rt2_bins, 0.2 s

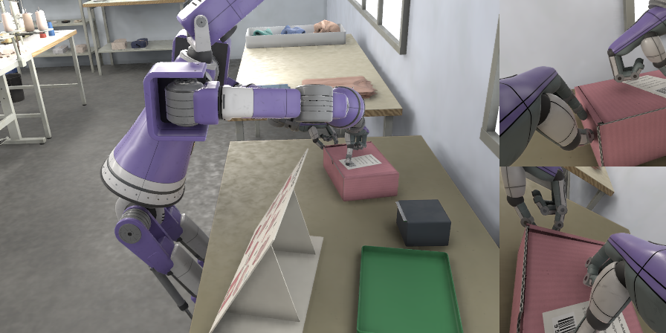R 538 164 877, 0 -1 -100, 41 91 -1, 51, tips 13 -30 114, 20 35 72, 6 36 72, -10 32 67. L 479 265 868, 45 -46 -77, -89 -13 -44, 7, tips 14 -31 124, 15 -63 126, 6 -44 74, -10 -40 66. Base. Camera 246 -1370 1579, -3 90 -43, 100 1 -5

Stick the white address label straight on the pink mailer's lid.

0 128 130 128 128 128 128 159 129 129 129 128 128 128 128 128 128 128 128 128 128 128 128 128 128 128 233 129 128 128 128 128 127 128 128 128 128 128 128 128 128 128
